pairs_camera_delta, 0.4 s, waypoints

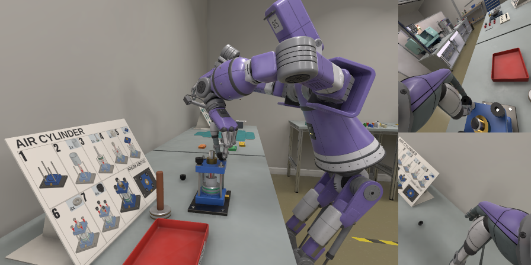R 35 -161 1094, 0 99 16, -100 -1 2, 96, tips 15 -12 123, 21 106 124, 4 106 125, -13 107 122. L 67 63 718, 0 99 15, -46 -14 88, 10, tips 15 -30 124, 15 -64 125, 6 -45 63, -10 -43 56. Base. Camera 350, 0 -99 -16

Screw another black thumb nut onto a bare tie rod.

R: position x=+0 y=+0 z=+0 | L: position x=+0 y=+6 z=+1 grip=-10 thumb thumb_x=+1 thumb_y=-10 thumb_z=-3 index index_x=+1 index_y=+9 index_z=-3 middle middle_x=+0 middle_y=+0 middle_z=+0 ring ring_x=+0 ring_y=+0 ring_z=+0 | base forward=+0 left=+0 turn_left=+0.0
